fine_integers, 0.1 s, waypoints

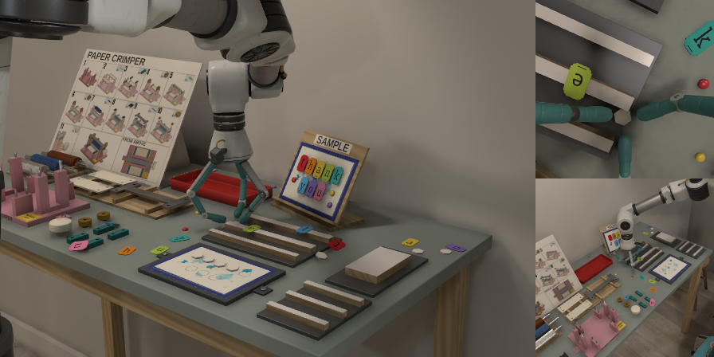R 605 121 -9, 0 -5 -100, 4 100 -5, 31, tips 0 -22 167, 19 11 167, -19 11 167. Base. Camera -344 -830 510, 71 64 -29, 67 -74 0
60488,12088,-943,609,31390,-759,3089,0,-2195,16712,1899,1082,16712,-1877,1096,16738,0,0,0

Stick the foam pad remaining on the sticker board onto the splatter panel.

60477,12064,-1613,561,31364,-756,3133,0,-2212,16720,1926,1088,16725,-1895,1117,16734,1,-3,0
